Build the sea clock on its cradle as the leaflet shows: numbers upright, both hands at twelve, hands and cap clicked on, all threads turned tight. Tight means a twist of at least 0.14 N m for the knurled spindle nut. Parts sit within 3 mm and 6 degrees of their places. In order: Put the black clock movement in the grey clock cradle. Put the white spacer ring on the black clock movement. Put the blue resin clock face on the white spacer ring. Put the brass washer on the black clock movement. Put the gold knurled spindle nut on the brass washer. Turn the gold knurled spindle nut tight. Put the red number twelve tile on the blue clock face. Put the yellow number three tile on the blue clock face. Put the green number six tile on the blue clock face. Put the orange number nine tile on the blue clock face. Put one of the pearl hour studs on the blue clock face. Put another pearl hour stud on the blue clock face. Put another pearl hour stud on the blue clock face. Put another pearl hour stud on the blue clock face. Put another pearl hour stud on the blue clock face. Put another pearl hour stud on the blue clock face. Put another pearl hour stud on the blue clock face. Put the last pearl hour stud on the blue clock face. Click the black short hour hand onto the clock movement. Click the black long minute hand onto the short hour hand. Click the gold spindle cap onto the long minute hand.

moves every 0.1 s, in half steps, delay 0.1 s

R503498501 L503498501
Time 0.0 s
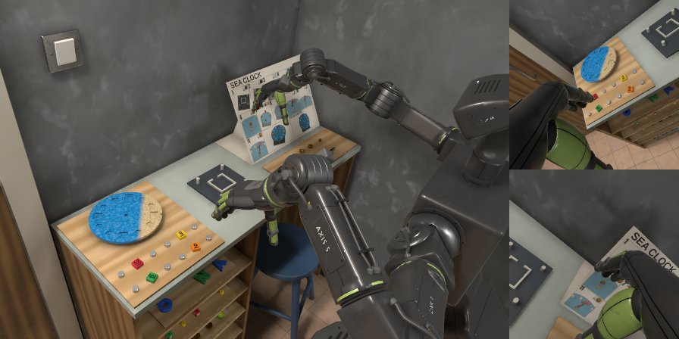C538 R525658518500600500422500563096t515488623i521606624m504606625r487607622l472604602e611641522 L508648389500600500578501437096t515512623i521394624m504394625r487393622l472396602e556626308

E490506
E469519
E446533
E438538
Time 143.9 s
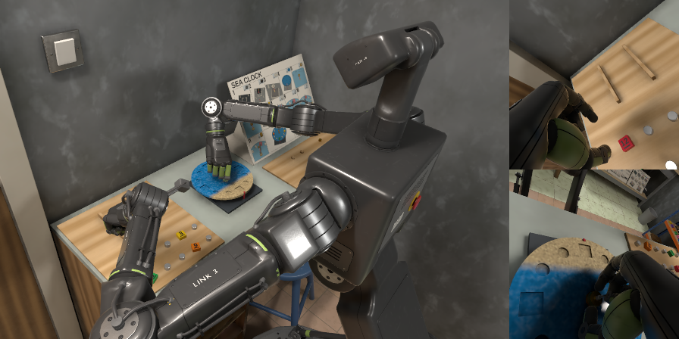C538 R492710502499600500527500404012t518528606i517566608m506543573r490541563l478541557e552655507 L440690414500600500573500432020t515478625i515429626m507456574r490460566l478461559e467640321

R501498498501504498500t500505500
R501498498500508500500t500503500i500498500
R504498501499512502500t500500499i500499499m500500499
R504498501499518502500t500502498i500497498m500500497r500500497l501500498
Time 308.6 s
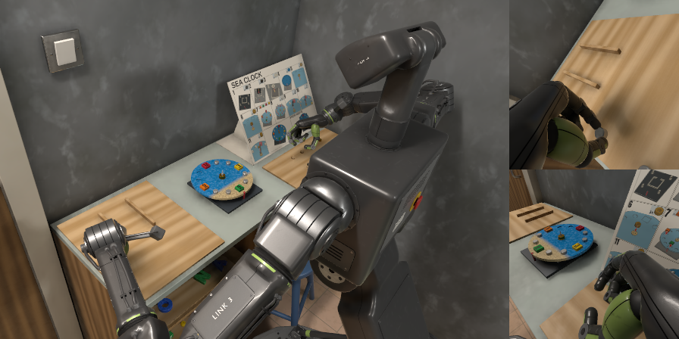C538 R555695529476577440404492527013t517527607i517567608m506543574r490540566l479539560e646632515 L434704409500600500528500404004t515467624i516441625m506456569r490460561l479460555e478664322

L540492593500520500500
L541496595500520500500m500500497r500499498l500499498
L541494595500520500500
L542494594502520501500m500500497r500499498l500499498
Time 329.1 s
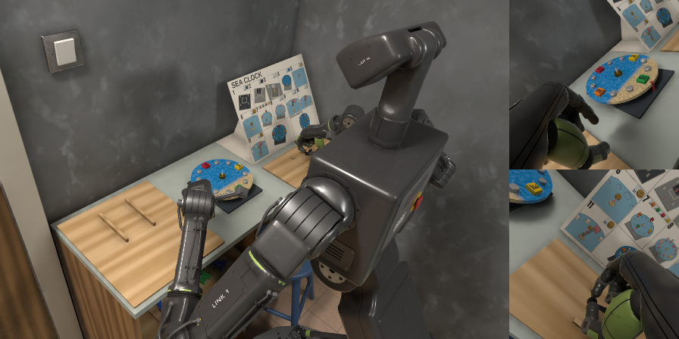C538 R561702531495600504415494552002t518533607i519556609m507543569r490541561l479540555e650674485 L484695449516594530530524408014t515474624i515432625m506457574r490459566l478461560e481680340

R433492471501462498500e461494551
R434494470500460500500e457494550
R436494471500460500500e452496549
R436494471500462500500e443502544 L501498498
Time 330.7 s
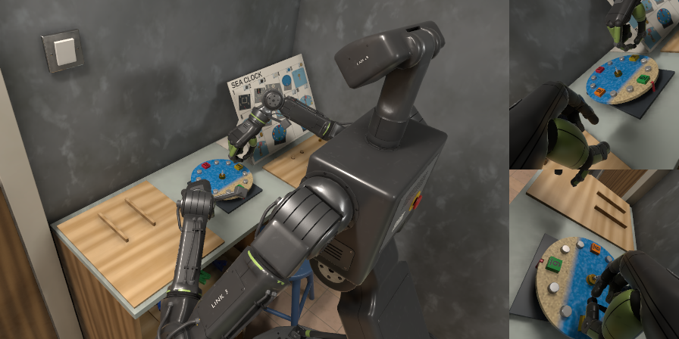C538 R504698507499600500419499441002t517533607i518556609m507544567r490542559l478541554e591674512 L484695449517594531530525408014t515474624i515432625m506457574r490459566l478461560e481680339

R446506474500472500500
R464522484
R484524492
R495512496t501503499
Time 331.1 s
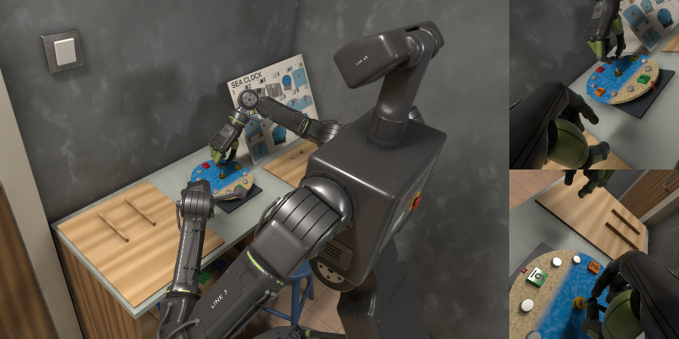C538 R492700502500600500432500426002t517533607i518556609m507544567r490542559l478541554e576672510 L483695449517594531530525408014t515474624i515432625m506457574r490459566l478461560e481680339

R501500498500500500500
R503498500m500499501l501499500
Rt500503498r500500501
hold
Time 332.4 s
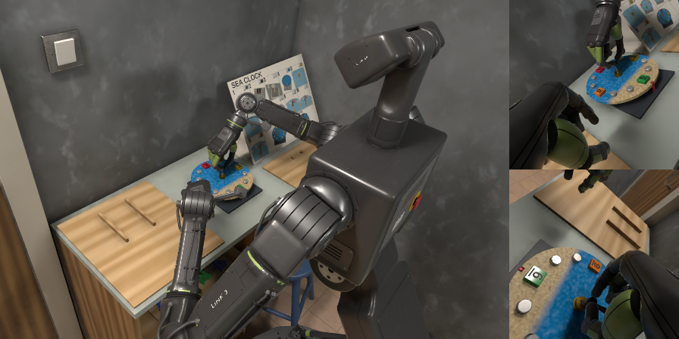C538 R491702502499600501432500427002t518533607i518556609m507543567r490541560l479540554e576673509 L484695449517594531530525408014t515474624i515432625m506457574r490459566l478461560e481680339

R499500494508506509500
R500508497
R501512498
R501514498
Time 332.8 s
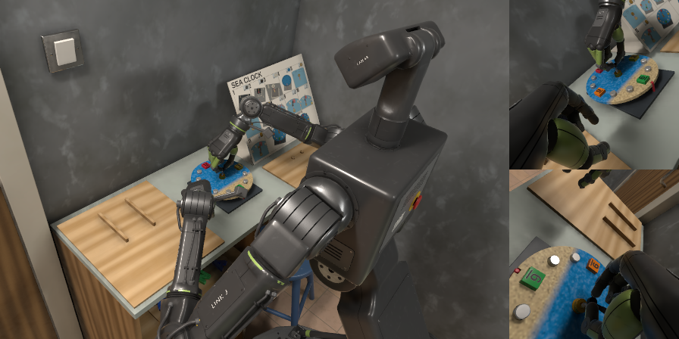C538 R491703501494600506429500430002t518533607i518556609m507543567r490541560l479540554e579675509 L484695449517594531530525408014t515474624i515432625m506457574r490459566l478461560e481680339

R501512498
R503510500
R503506500
hold
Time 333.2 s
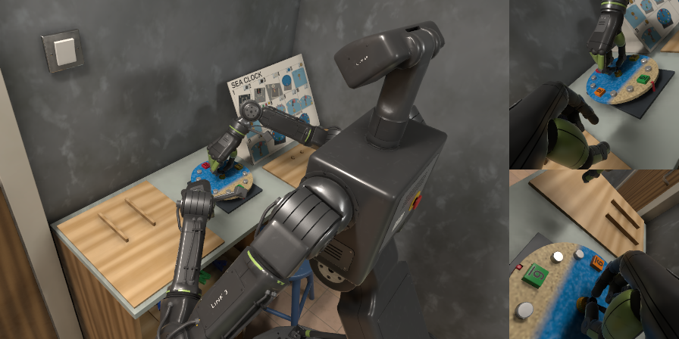C538 R491706501494600506429500430002t518533607i518556609m507543567r490541560l479540554e580676508 L484695449517594531530525408014t515474624i515432625m506457574r490459566l478461560e481680339

R501502498
hold
hold
hold
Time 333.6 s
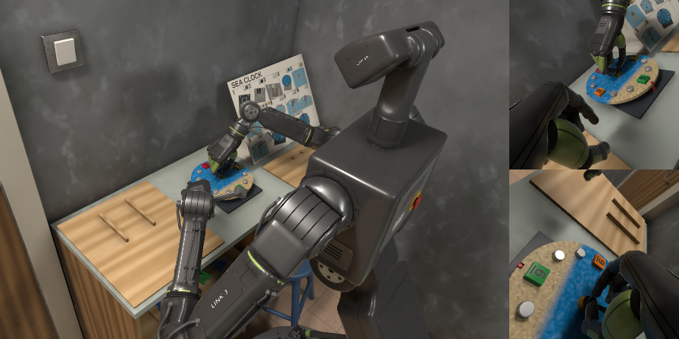C538 R491707501494600506429500430002t517533607i518556609m507543567r490541560l479540554e580676508 L484695449517594531530525408014t515474624i515432625m506457574r490459566l478461560e481680339

hold
R501498498500506500500t501504498i501495497
R501498498500512500500m500501499r499500499l500501499
R501500498t500505497m500501498r499501498
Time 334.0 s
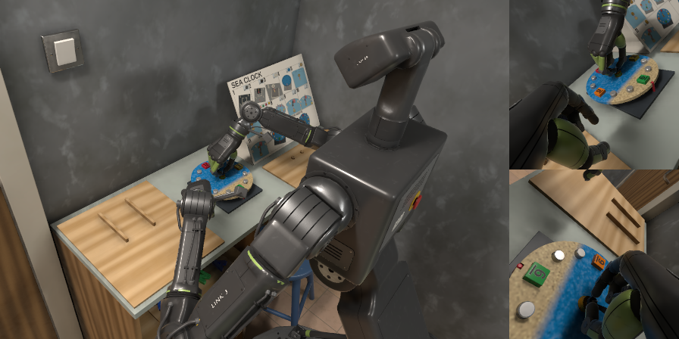C538 R491707501494600506428500431001t517533607i518556609m507543567r490541560l479540554e580676508 L484695449517594531530525408014t515474624i515432625m506457574r490459566l478461560e481680339

R503502500t500506497i501494497m500500497r500501497l500501498
R503504500t500505497i501495497m500500497
R501506498r500501498
Rm500501499l500500499
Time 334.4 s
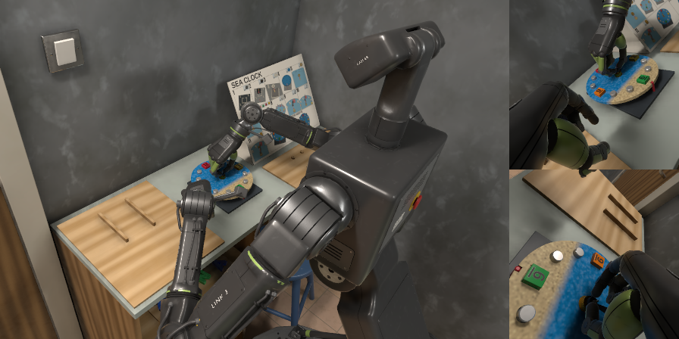C538 R491707501494600507425500433002t517533607i518556608m507544564r490542558l478541552e581676508 L484695449517594531530525408014t515474624i515432625m506457574r490459566l478461560e481680339

Rt501506497i501493497
Rt501507496i501492496
Rt502508496i502492496m500500499r500500499
Rt502510495i502490495
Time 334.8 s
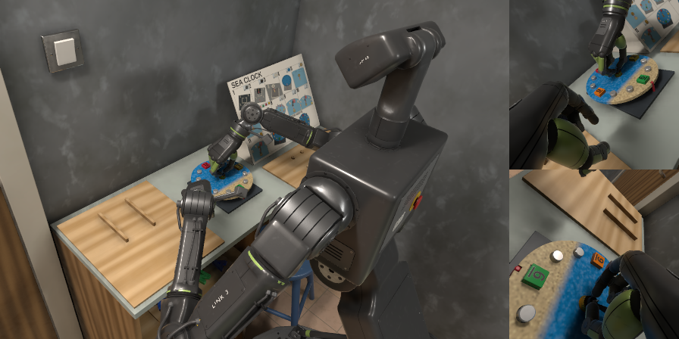C538 R491707501494600507425500434002t517533607i518556608m507545563r490543557l478541551e581677508 L484695449517594531530525408014t515474624i515432625m506457574r490459566l478461560e481680339

R501506498
R501510498
R501512498
R501514498
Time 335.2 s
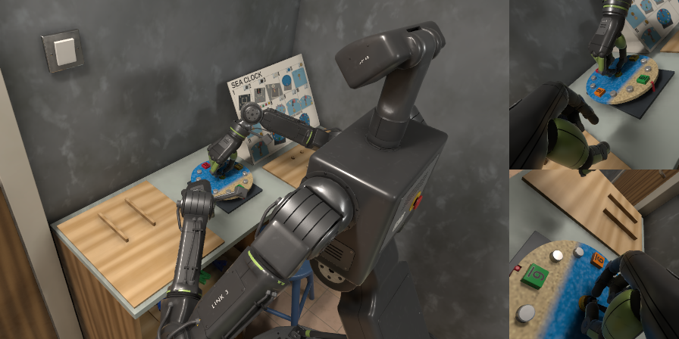C538 R491707501494600507425500434002t517533607i519556608m507545563r490543556l478541551e581677507 L484695449517594531530525408014t515474624i515432625m506457574r490459566l478461560e481680339

R501516498
R501518498
hold
R501518498
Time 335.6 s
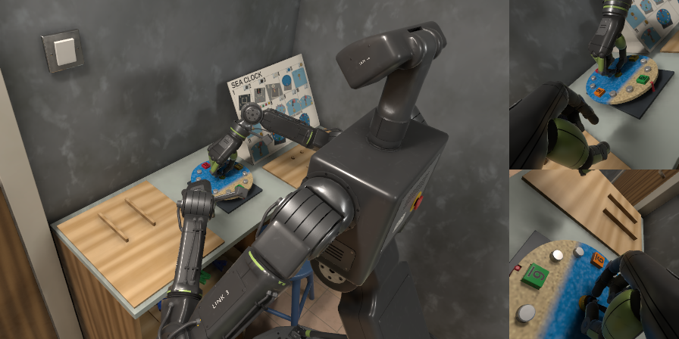C538 R491708501494600507425500434002t517533607i519556608m507545563r490543556l478541551e581677507 L484695449517594531530525408014t515474624i515432625m506457574r490459566l478461560e481680339

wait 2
R501510498
R501504498
R501498498
R501496498
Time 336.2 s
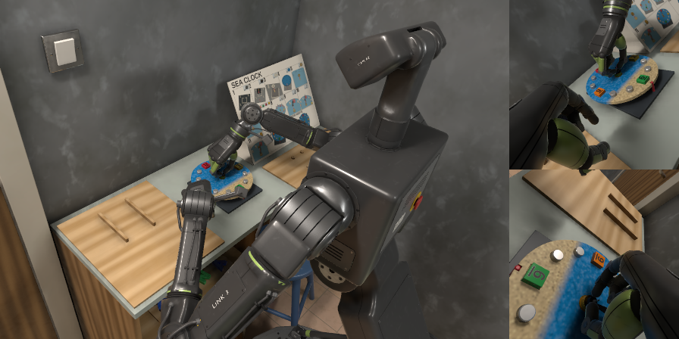C538 R491708501494600507425500433002t517533607i519556608m507545563r490543556l478541551e581677507 L484695449517594531530525408014t515474624i515432625m506457574r490459566l478461560e481680339

R501496498
hold
Rt501508496i501493496l500501499
Rt501505497i501495497
Rt501504498i501496498l501500500
R501496498t500501499i500499499l500499501
Rt500499500i500501500
Rt500497500i500503500
Rt500494500i500506500
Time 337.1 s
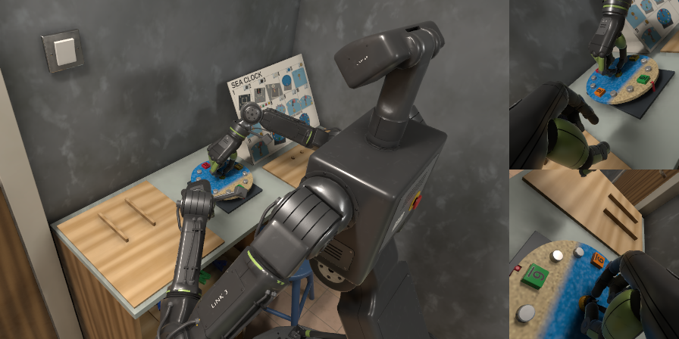C538 R491707501494600507425500433002t518533607i519556608m507545563r490543556l478541551e581676508 L484695449517594531530525408014t515474624i515432625m506457574r490459566l478461560e481680339

Rt500493501i499510500m500499505r500498504l501500501
R503498500t500497499i499508499m500499506r500499504l501498505
Rm500501507r500498507l501499504
R503494500m499500506
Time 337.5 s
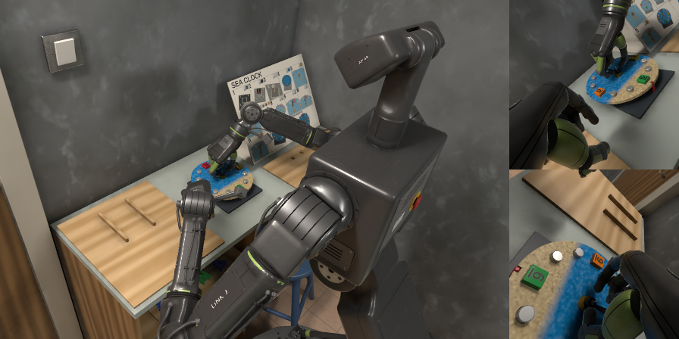C538 R490707501494600507425500433012t517526608i518564608m507544565r490542558l478541552e581676508 L484695449517594531530525408014t515474624i515432625m506457574r490459566l478461560e481680339

R503476500m499500505r500500503l500500502
R506456502m500499504r500500502
R524450512500504500500r500500502l500500502
R543454523500510500500
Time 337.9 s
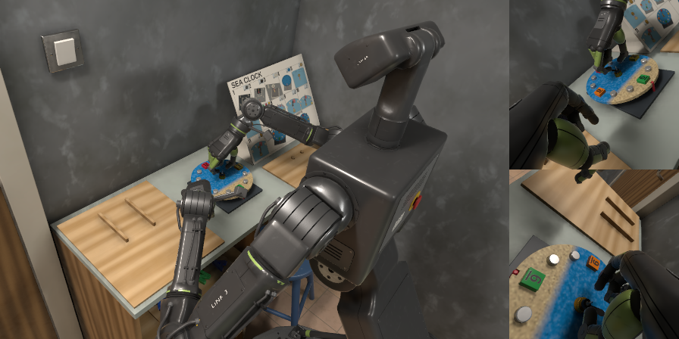C538 R491702502494600507425500433013t518527606i518567608m506544573r490541564l478540557e581675509 L484695449517594531530525408014t515474624i515432625m506457574r490459566l478461560e481680339

R558474530499520502500r500500502l501500502
R566494536497530503500r500500501
R569504539497534503500e582512498
R569506539497536500500
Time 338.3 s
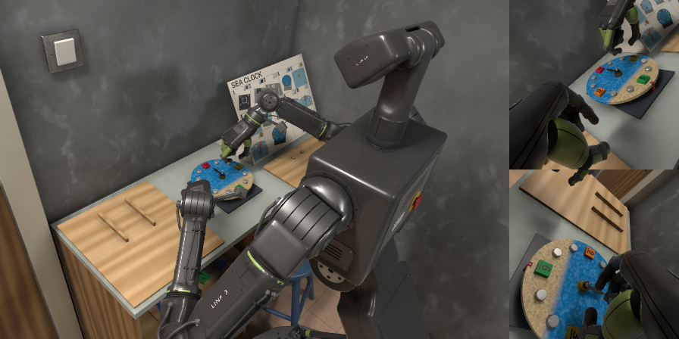C538 R502697508494600507416499445013t518527606i518567608m506543574r490540566l479540559e593674512 L484695449517594531530525408014t515474624i515432625m506457574r490459566l478461560e481680339

R568506537497536500500
R568506537497534500500
R569504536499534502500
R569504536499536502500
